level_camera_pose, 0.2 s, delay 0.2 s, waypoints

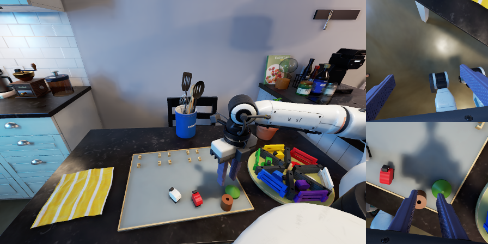R 148 421 332, 1 100 0, 91 -1 42, 38. L -362 326 22, 0 100 0, 74 0 67, 128. Base. Head -42 31. Camera 526, 0 51 86, 100 0 0
R537605333501600500591499542038 L409581255500600500574500567128 B500500500 E500500

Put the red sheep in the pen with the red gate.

R514608328500600501588500547038 L410581255500600500574500567128
